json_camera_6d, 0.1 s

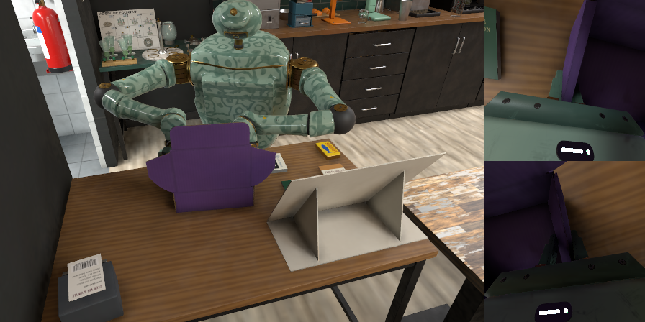R -204 82 1140, 5 97 24, -99 7 -9, 27. L 26 84 1176, 4 96 27, -99 7 -9, 9. Base. Camera 739, -1 -83 -55
{"right": {"position": [-0.204, 0.082, 1.140], "rotation": [0.103, 0.231, -0.968, -0.994, 0.068, -0.089], "gripper": 0.027}, "left": {"position": [0.026, 0.084, 1.176], "rotation": [0.101, 0.260, -0.960, -0.994, 0.066, -0.086], "gripper": 0.009}, "base": [0.000, 0.000, 0.000]}

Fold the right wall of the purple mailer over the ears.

{"right": {"position": [-0.209, 0.089, 1.141], "rotation": [0.094, 0.232, -0.968, -0.995, 0.062, -0.082], "gripper": 0.018}, "left": {"position": [0.026, 0.091, 1.179], "rotation": [0.095, 0.236, -0.967, -0.995, 0.059, -0.083], "gripper": 0.007}, "base": [0.000, 0.000, 0.000]}
